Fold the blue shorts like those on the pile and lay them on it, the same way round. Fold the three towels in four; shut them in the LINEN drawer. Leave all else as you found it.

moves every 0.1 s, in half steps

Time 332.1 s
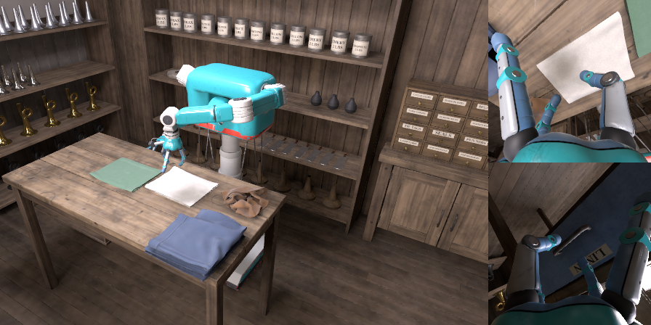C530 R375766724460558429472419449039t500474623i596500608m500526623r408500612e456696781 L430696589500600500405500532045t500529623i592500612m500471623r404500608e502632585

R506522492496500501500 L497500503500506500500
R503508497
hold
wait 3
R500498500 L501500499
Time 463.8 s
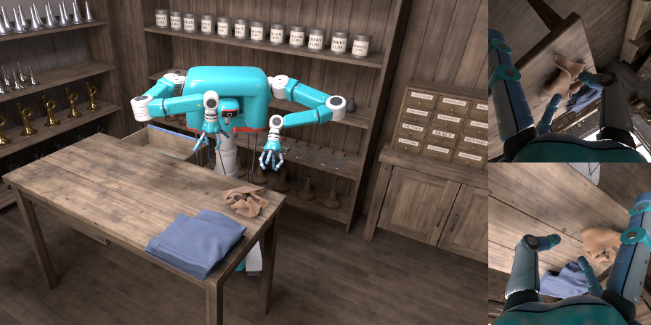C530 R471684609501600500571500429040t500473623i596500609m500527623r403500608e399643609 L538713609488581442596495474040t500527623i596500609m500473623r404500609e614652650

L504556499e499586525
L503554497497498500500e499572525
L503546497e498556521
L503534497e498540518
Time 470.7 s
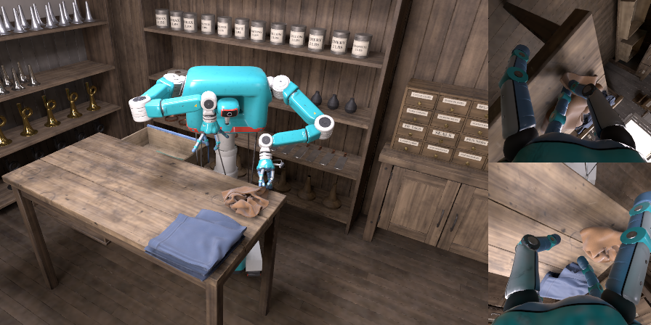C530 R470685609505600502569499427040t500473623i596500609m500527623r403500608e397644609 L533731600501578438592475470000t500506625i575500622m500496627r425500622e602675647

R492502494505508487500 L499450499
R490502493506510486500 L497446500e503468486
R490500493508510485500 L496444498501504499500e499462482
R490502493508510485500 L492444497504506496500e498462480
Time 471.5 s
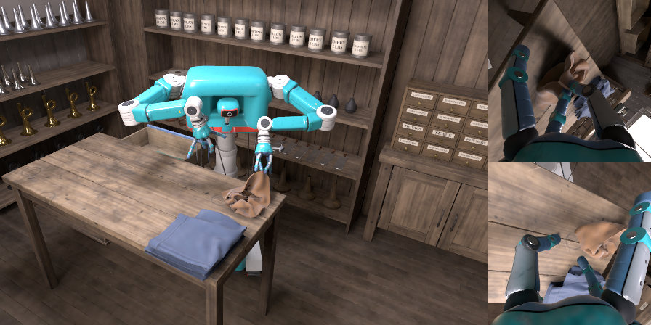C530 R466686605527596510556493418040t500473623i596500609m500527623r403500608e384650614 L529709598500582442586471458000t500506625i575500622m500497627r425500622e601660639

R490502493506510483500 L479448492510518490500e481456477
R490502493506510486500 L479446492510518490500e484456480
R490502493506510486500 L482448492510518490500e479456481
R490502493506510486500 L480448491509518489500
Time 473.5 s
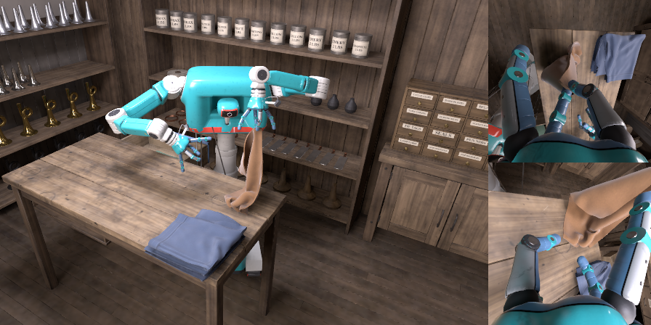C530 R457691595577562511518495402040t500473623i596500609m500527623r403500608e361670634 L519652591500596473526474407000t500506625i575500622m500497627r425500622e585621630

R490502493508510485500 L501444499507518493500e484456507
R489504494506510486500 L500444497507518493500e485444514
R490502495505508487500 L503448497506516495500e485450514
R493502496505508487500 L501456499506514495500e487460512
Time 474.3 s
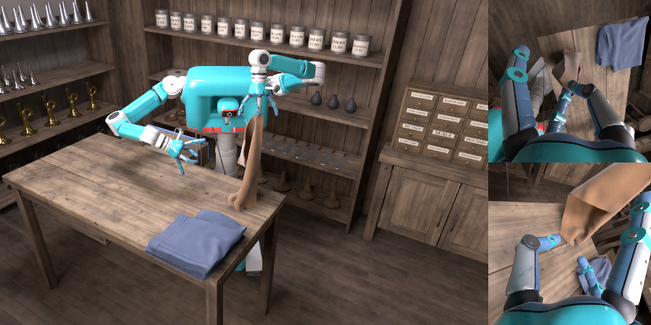C530 R454692592586550507508500400040t500473623i596500609m500527623r403500608e358675640 L519637590502598479508479402000t500506625i575500622m500497627r425500622e580607633

hold
hold
hold
hold
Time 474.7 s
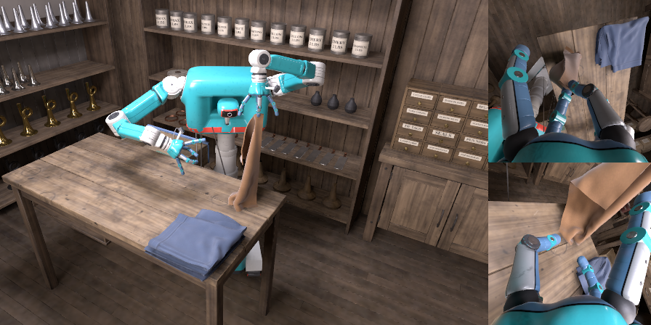C530 R454692592586550507508500400040t500473623i596500609m500527623r403500608e358675640 L519637590502598479508479402000t500506625i575500622m500497627r425500622e580607633

L501496501
hold
hold
hold
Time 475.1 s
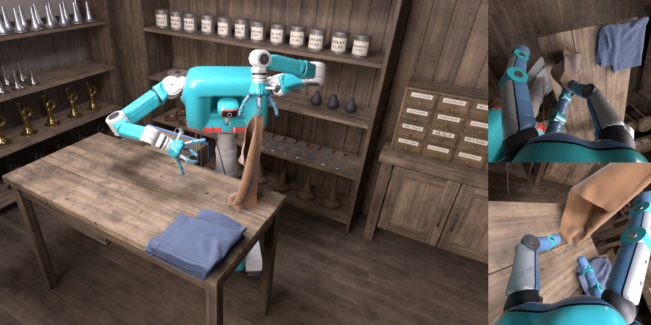C530 R454692592586550507508500400040t500473623i596500609m500527623r403500608e358675640 L519637590502598479508479402000t500506625i575500622m500497627r425500622e580607633

hold
hold
hold
hold
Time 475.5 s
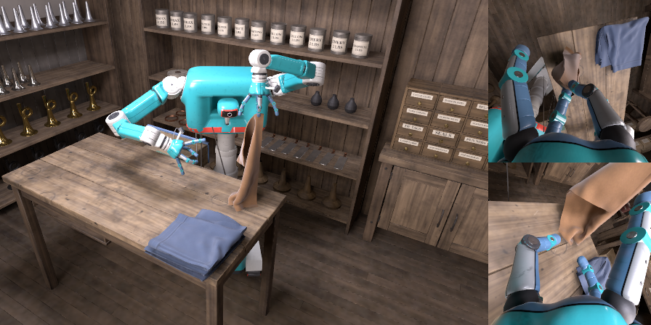C530 R454692592586550507508500400040t500473623i596500609m500527623r403500608e358675640 L519637590502598479508479403000t500506625i575500622m500497627r425500622e580607633

hold
hold
hold
hold
hold
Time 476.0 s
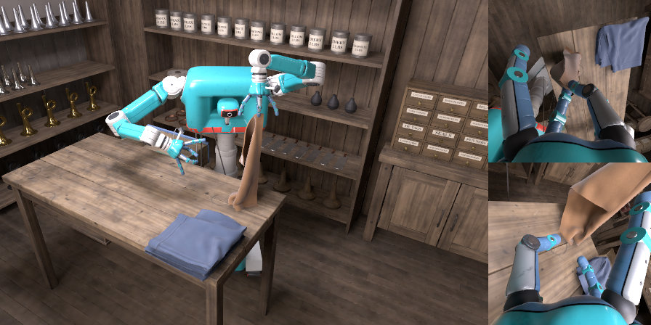C530 R454692592586550507508500400040t500473623i596500609m500527623r403500608e358675640 L519637590502598479508479402000t500506625i575500622m500497627r425500622e580607633

hold
hold
hold
hold
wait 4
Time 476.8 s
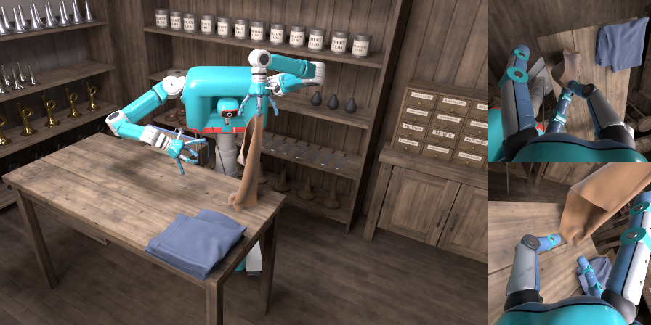C530 R454692592586550507508500400040t500473623i596500609m500527623r403500608e358675640 L519637590502598479508479402000t500506625i575500622m500497627r425500622e580607633

R496498501499500499500 L494498505500502500500
R489500502 L488500511500504500500
R480500505500500497500 L478502518500508500500
R476498506 L472502520500510500500
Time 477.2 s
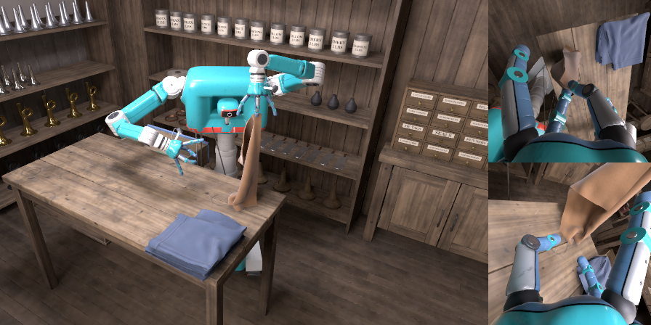C530 R452692592587549507508500400040t500473623i596500609m500527623r403500608e357676642 L517638592501598479505479402000t500506625i575500622m500497627r425500622e579607633

R471500508 L468504524501512499500
R469500508500500497500 L467504529501512499500
R466500507 L464506529500514500500
R466500507500500497500 L462506530501514501500
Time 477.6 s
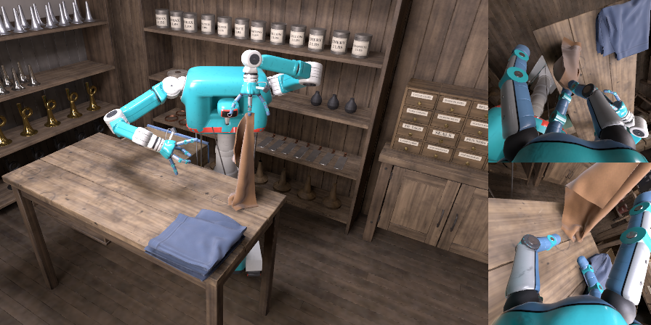C530 R445693593588548507508500400040t500473623i596500609m500527623r403500608e354676647 L510639597500598480496480402000t500505625i575500622m500497627r425500622e575607632

R466500507500500497500 L464506529503514500500
R466502507500500497500 L464506529501514499500
R466500507500498497500 L462504530500514500500
R466500507500498497500 L462504530501514501500
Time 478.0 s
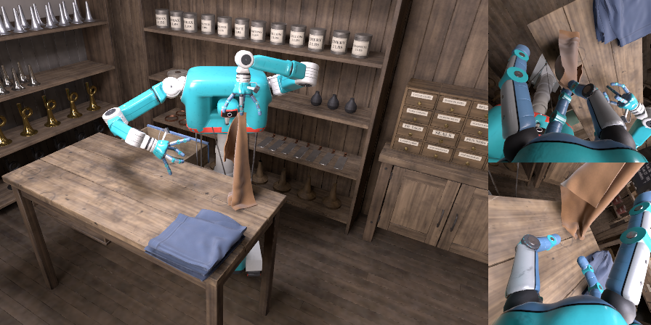C530 R438693595589546507508500400040t500473623i596500609m500527623r403500608e351675651 L502641603498598481486481403000t500505625i575500622m500497627r425500622e571607630

R466500507500500497500 L464506529501514501500
R466502507 L464506529501514499500
R466502507500500497500 L462506530501514499500
R466500507502500496500 L464506529500514500500
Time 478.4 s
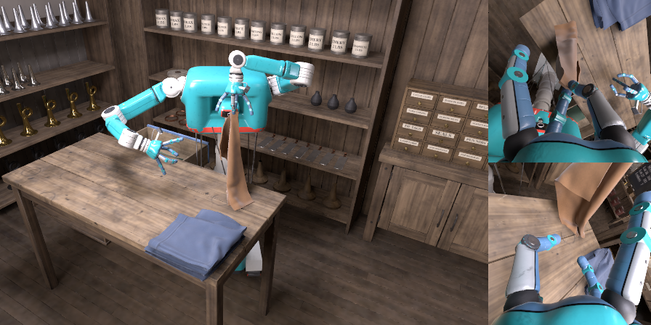C530 R430694596590544507508500400040t500473623i596500609m500527623r403500608e348675656 L494643609496598482476482405000t500505625i575500622m500497627r425500622e566607629

R470500506500500497500 L467504526501512501500
R474500505 L472504523501510501500
R480500505 L478502518500508500500
R487498504501500499500e496494507 L485500514500506500500
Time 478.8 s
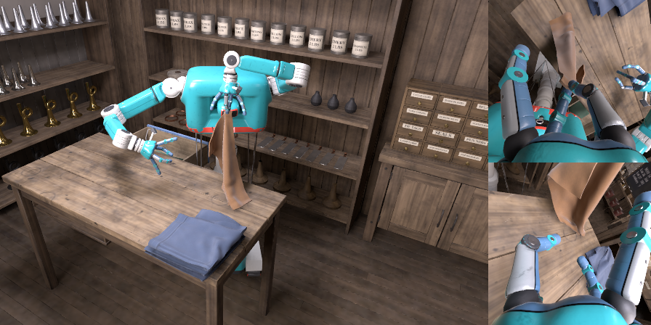C530 R425694597590543507508500400040t500473623i596500609m500527623r403500608e346675659 L487644614494598483468482407000t500505625i575500622m500497627r425500622e561607628

R494498503e497494503
hold
hold
R499496501
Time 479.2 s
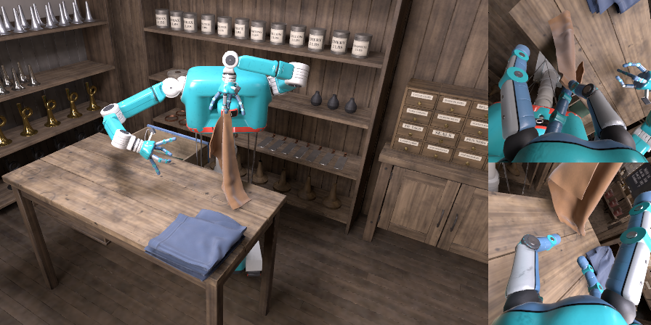C530 R424695597590542508508500400040t500473623i596500609m500527623r403500608e346674659 L487645614494598483467482407000t500505625i575500622m500497627r425500622e561607628

hold
hold
hold
hold
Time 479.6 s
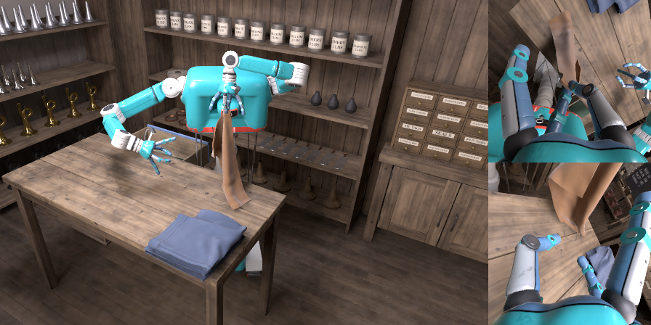C530 R424694597590542508508500400040t500473623i596500609m500527623r403500608e346674659 L487644614494598483467482407000t500505625i575500622m500497627r425500622e561607628

hold
hold
hold
hold
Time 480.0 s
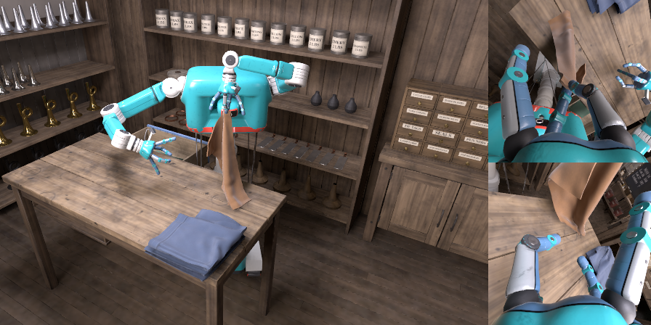C530 R424694597590542508508500400040t500473623i596500609m500527623r403500608e346674659 L487644614494598483467482407000t500505625i575500622m500497627r425500622e561607628

hold
hold
hold
hold
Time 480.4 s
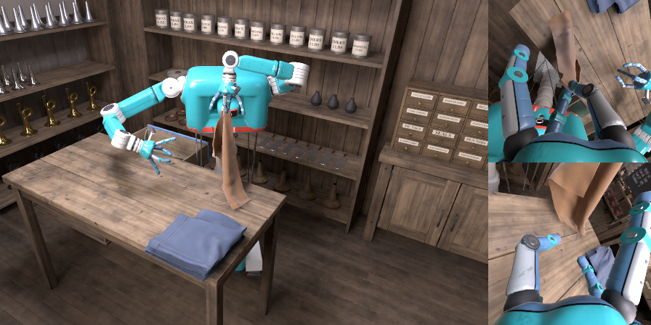C530 R424694597590542508508500400040t500473623i596500609m500527623r403500608e346674659 L487644614494598483467482407000t500505625i575500622m500497627r425500622e561607628

hold
hold
hold
hold
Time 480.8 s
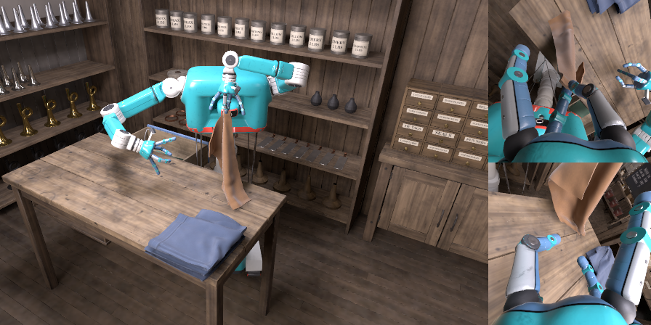C530 R424694597590542508508500400040t500473623i596500609m500527623r403500608e346674659 L487644614494598483467482407000t500505625i575500622m500497627r425500622e561607628

hold
hold
hold
hold
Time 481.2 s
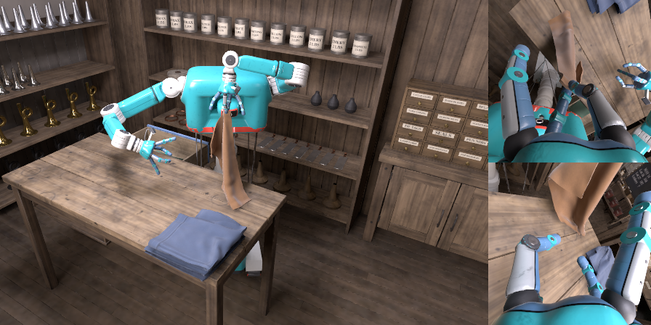C530 R424694597590542508508500400040t500473623i596500609m500527623r403500608e346674659 L487644614494598483467482407000t500505625i575500622m500497627r425500622e561607628

hold
hold
R506496500499496499500
R511496500497490497500
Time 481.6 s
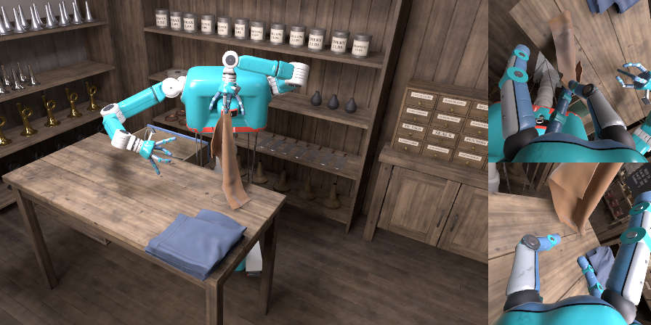C530 R424694597590542508509500400040t500473623i596500609m500527623r403500608e346674659 L487644614494598483467482407000t500505625i575500622m500497627r425500622e561607628

R517494498496484496500
R523492498495480494500
R527492497493476493500
R531492495493472493500
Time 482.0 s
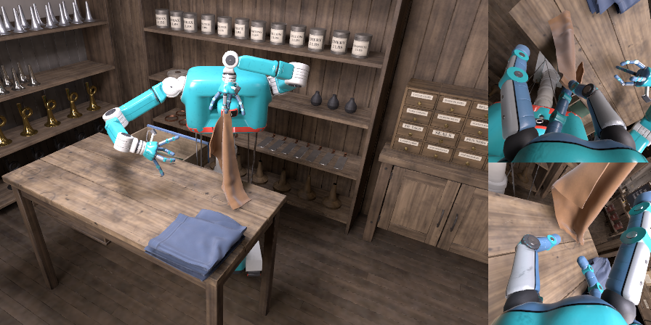C530 R429693596590539520524495403040t500473623i596500609m500527623r403500608e351677652 L487644614494598483467482407000t500505625i575500622m500497627r425500622e561607628

R534490495493470493500
R533490497493470493500
R533490497493470493500
R533490497493472493500
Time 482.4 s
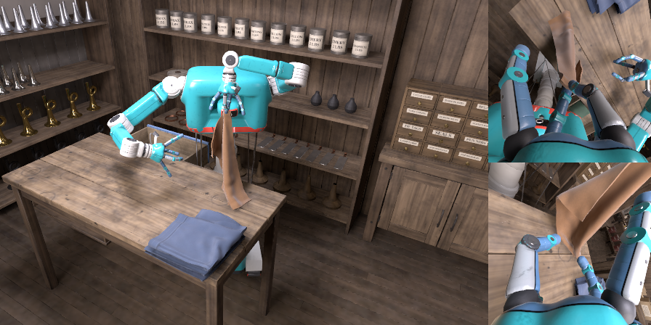C530 R436692596585535538545489411040t500473623i596500609m500527623r403500608e360680641 L487644614494598483467482407000t500505625i575500622m500497627r425500622e561607628

R533490497492472491500
R533492497492470491500
R533490497493470493500
R533490497493472493500
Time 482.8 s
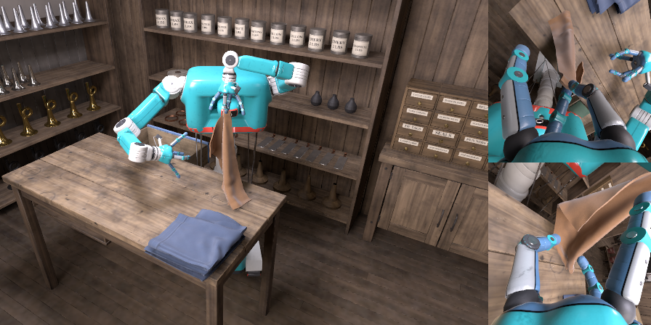C530 R443690595577532555562481424040t500473623i596500609m500527623r403500608e371680632 L487644614494598483467482407000t500505625i575500622m500497627r425500622e561607628

R533490497493472493500
R534492498493470493500
R538492500493470493500
R545494504493474493500
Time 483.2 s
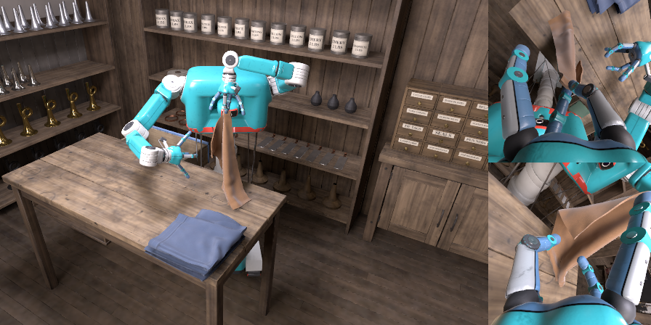C530 R450689595565531569576473440040t500473623i596500609m500527623r403500608e383679623 L487644614494598483467482407000t500505625i575500622m500497627r425500622e561607628

R552502517493480496500
R554510529496488498500
R549512531499496499500e514514503
R542512530
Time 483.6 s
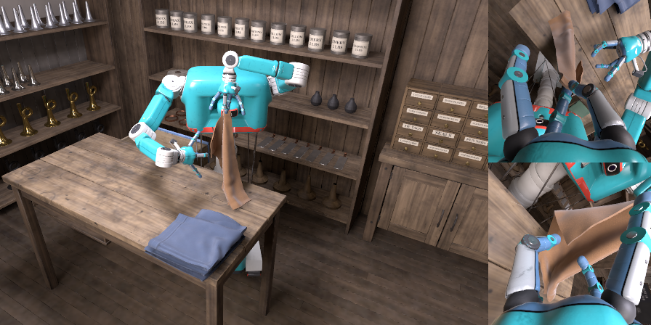C530 R461691599559532574581470449040t500473623i596500609m500527623r403500608e391681621 L487644614494598483467482407000t500505625i575500622m500497627r425500622e561607628

R530508524
R522504515
R511502509
hold
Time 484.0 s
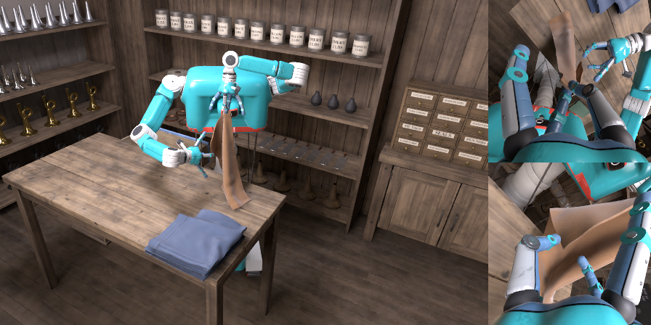C530 R466693603559532574580470449040t500473623i596500609m500527623r403500608e392683622 L487644614494598484467482407000t500505625i575500622m500497627r425500622e561607628

hold
hold
R503498506
R505502511
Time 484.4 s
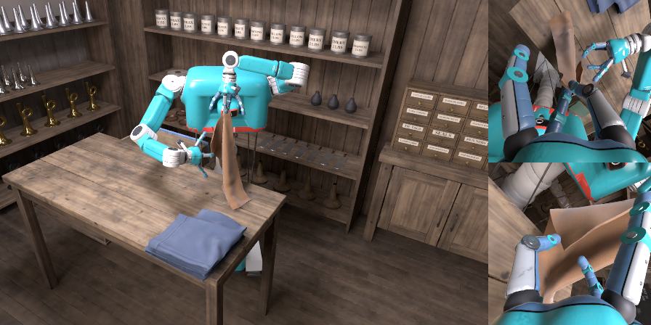C530 R466693603559532574580470449040t500473623i596500609m500527623r403500608e392683622 L487645614494598484467482407000t500505625i575500622m500497627r425500622e561607628

R508506520
R511508526
R512508524
R512508524
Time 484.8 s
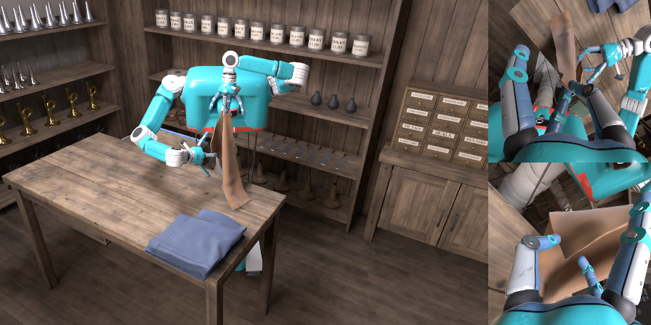C530 R469695608559532574580470449040t500473623i596500609m500527623r403500608e391686624 L487644614494598484467482407000t500505625i575500622m500497627r425500622e561607628

R509506522
R507502516
R504500507
R501498504
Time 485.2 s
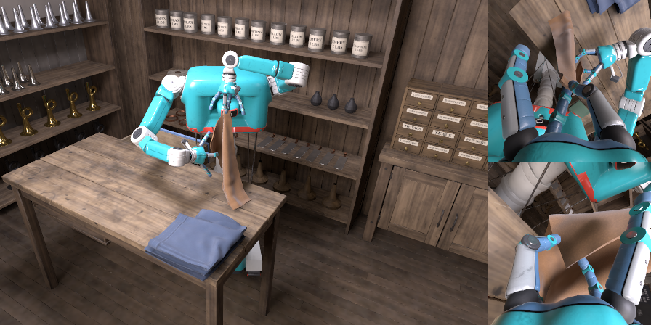C530 R470696610559532574580470449040t500473623i596500609m500527623r403500608e391687625 L487644614494598484467482407000t500505625i575500622m500497627r425500622e561607628

hold
hold
Rt500504500m500496500
Rt500505500m500495500
Rt500505500m500495500
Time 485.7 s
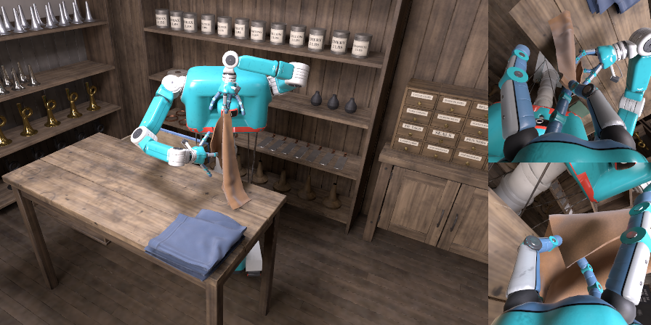C530 R470696610559532574580470449033t500477623i596500609m500524623r403500608e390687625 L487644614494598483467482407000t500505625i575500622m500497627r425500622e561607628

Rt500505500m500495500
Rt500505500m500495500
Rt500505500m500495500
Rt500505500m500495500
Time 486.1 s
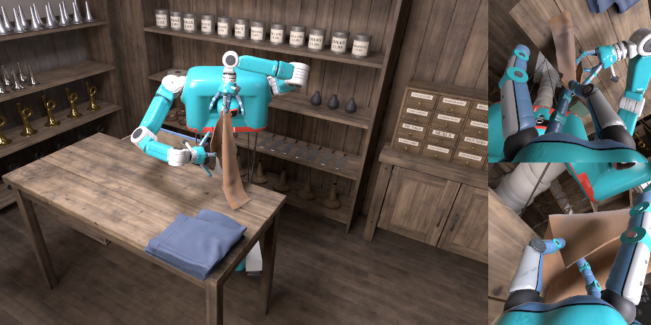C530 R470696610559532574580470449022t500482623i596500609m500518623r403500608e390687625 L487644614494598483467482407000t500505625i575500622m500497627r425500622e561607628

Rt500505500m500495500
Rt500505500m500495500
Rt500505500m500495500
Rt500505500m500494500
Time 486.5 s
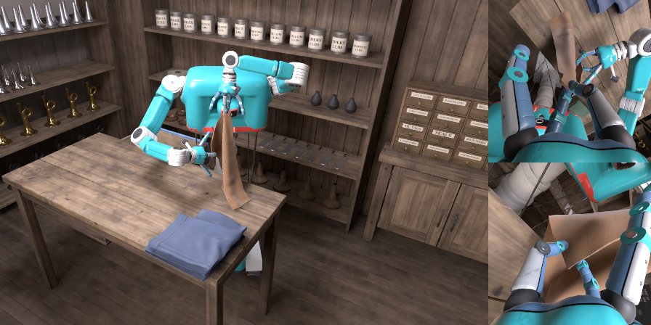C530 R470696610559532574580470449011t500488623i596500609m500513623r403500608e390687625 L487644614494598483467482407000t500505625i575500622m500497627r425500622e561607628

Rt500505500m500494500
Rt500505500m500494500
Rt500505500m500494500
Rt500505500m500494500
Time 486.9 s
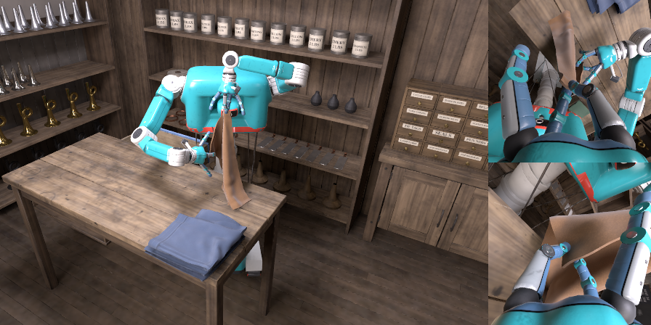C530 R470696610559532574580470449002t500492624i596500609m500508625r403500608e390687625 L487644614494598483467482407000t500505625i575500622m500497627r425500622e561607628

Rt500507499m500492501
Rt500508499m500491500
Rt500509495m500485495
Rt500520487i496500503m500469482r503500502
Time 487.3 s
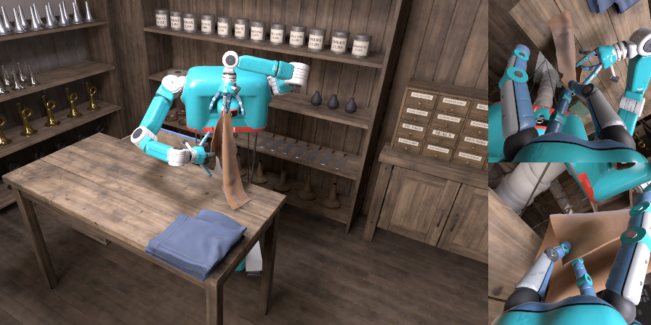C530 R470696610559532574580470449001t500493626i596500609m500507628r403500608e390687625 L487644614494598483467482407000t500505625i575500622m500497627r425500622e561607628

Rt500530477i495500504m500455466r505500505
Rt500533475i495500504m500454461
Ri495500504r505500504
Rt500533474i495500504r505500504
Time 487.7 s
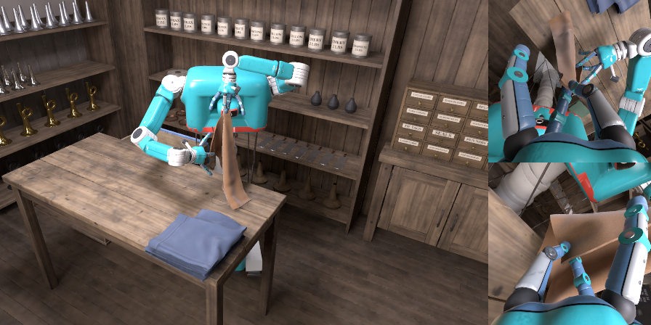C530 R470696610559532574580470449000t500492626i590500613m500504627r409500613e390687625 L487644614494598483467482407000t500505625i575500622m500497627r425500622e561607628

Ri494500504r505500504
Ri494500504r506500504
Ri494500504r506500504
Ri494500503r504500502
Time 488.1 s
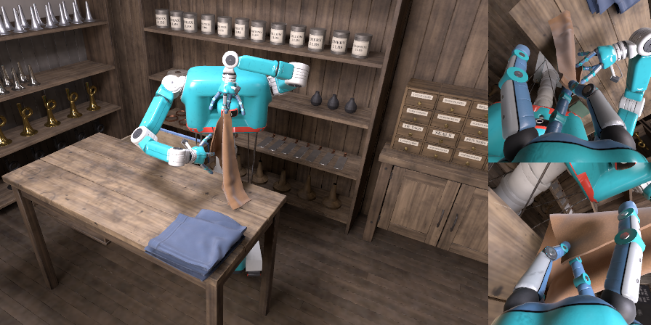C530 R470696610559532574580470449000t500492626i584500618m500504627r416500618e390687625 L487644614494598483467482407000t500505625i575500622m500497627r425500622e561607628

Ri494500503r504500502
Ri494500503r504500502
Ri495500503r505500503
Rr505500502
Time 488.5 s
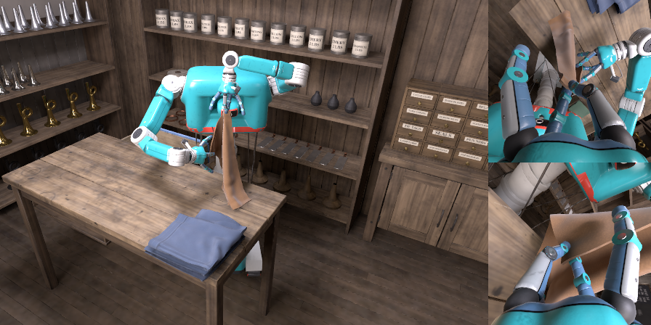C530 R470696610559532574580470449000t500492626i577500621m500504627r420500620e390687625 L487644614494598483467482407000t500505625i575500622m500497627r425500622e561607628

hold
Rr502500501
Rr502500501
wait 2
R500492500500504503500 L501494501
R499488499501510504500 L504492499499498499500
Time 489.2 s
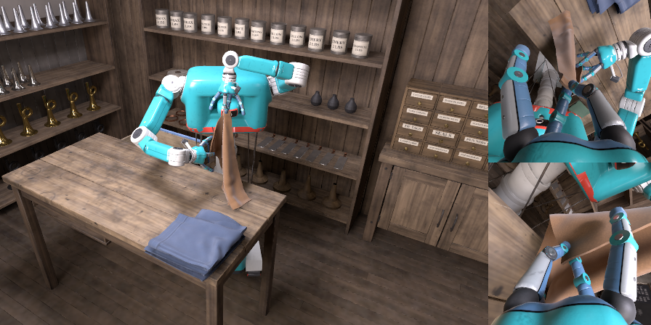C530 R470696610560532573580470448000t500492626i576500622m500504627r424500622e390687625 L487644614494598484467483407000t500505625i575500622m500497627r425500622e561607628

R496482498500516506500 L510488496499494499500
R496476498501520507500 L514484495499490501500
R494470497501526510500 L516480493499488501500
R493466496501528510500 L517480492497488500500
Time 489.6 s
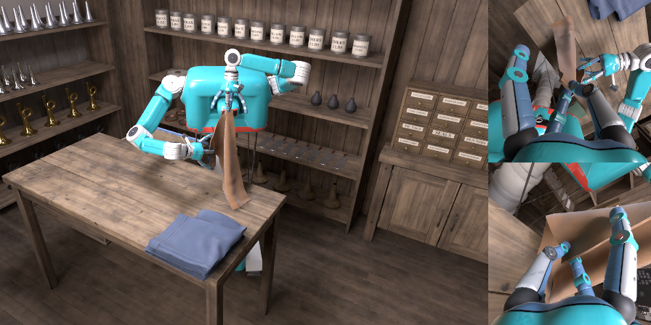C530 R469692609568536564573475436000t500492626i576500622m500504627r425500622e384686627 L490642612495598482474482405000t500505625i575500622m500497627r425500622e563605629

R492466494501530510500m500455461 L517480492497488500500
R495466494501530510500 L517478492497488500500
R496466496502530511500 L519478494497490500500
R493466496502530511500e460472507 L517478492497490500500
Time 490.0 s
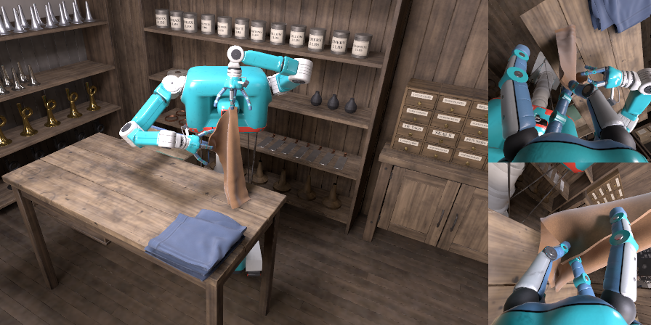C530 R468685607578541548559482421000t500492626i576500622m500504627r425500622e376683630 L493638610497598480482480404000t500505625i575500622m500497627r425500622e565603630

R492466494500530511500 L517478492499490501500
R493466496500528511500 L517478492499492501500
R496464496502528511500 L517476492497494500500
R495466494502530511500 L517476492497494500500e509480513
